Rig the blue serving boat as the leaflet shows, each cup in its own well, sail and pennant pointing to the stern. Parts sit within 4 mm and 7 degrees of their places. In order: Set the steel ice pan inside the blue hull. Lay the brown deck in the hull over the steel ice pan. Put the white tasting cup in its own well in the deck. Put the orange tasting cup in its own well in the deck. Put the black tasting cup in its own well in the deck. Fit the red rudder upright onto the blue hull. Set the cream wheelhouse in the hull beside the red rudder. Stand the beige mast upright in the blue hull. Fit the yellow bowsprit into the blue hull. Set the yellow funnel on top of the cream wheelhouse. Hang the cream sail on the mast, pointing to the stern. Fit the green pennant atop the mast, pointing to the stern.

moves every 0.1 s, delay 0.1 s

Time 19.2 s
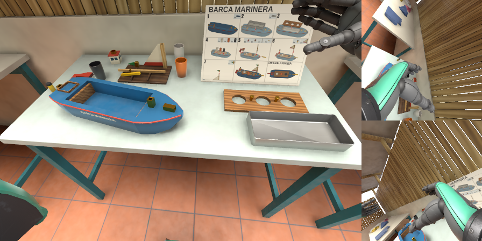C548 R559529333401504515512459590096t515488623i521606624m504606625r487607622l472604602e597585234 L438497344521504598593469482096t515512623i521394624m504394625r487393622l472396602e380512260 E518540

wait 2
L501501501499501499500
L503504502498502498500
L505507503496503496500e499501500
L507509504494505495500e500501500
L509511505493507493500e500502500
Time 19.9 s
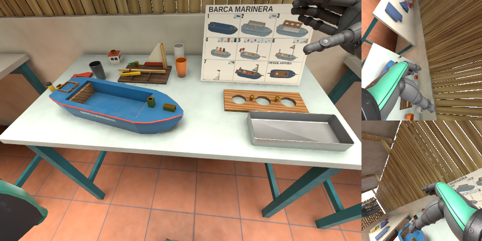C548 R559529333401504515512459590096t515488623i521606624m504606625r487607622l472604602e597585234 L440500345524507597591465480096t515512623i521394624m504394625r487393622l472396602e380512261 E518540

L512514505492508491500e499504501
L515516505490509489500e499504502
L519517504489511487500e500505503
L522516503488512485500e499506503
L525515500487513482500e499506503
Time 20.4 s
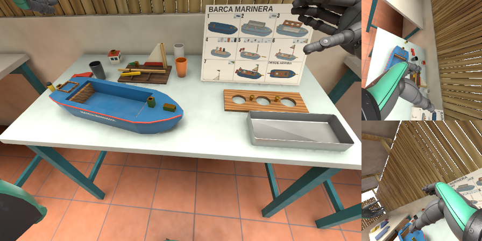C548 R559530333401504515512459590096t515488623i521606624m504606625r487607622l472604602e597585234 L448508347541516590579444474096t515512623i521394624m504394625r487393622l472396602e380514261 E518540

L528513498486514480500e499507504
L532509496486515477500e500506504
L534506493486515474500e500508504
L536499491485515471500e500509505
L536491489485515469500e500509506
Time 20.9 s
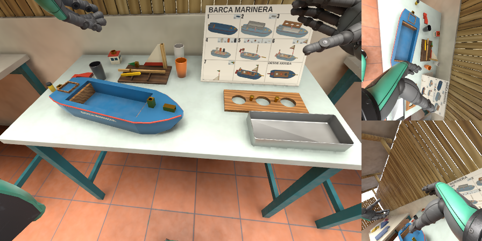C548 R559530333401504515512459590096t515488623i521606624m504606625r487607622l472604602e597585234 L465514344568514572543412477096t515512623i521394624m504394625r487393622l472396602e379518263 E518540

L535483487484515466500e500510506
L533472487484514463500e500510507
L528464488483513460500e500510506
L521455491483511458500e501510507
L512447495482510457500e501511508
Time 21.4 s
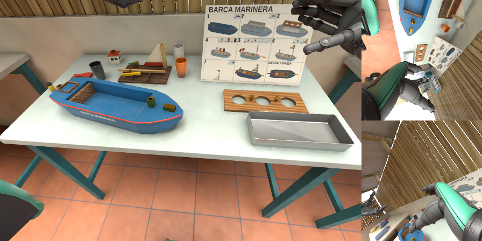C548 R559530333401504515512459590096t515488623i521606624m504606625r487607622l472604602e597585234 L483497337581478555469405507096t515512623i521394624m504394625r487393622l472396602e379522266 E518540

L502442500480508455500e502511509
L492440507479506454500e502511509
L481441514478504454500
L471443522476503454500
L462450530474502454500
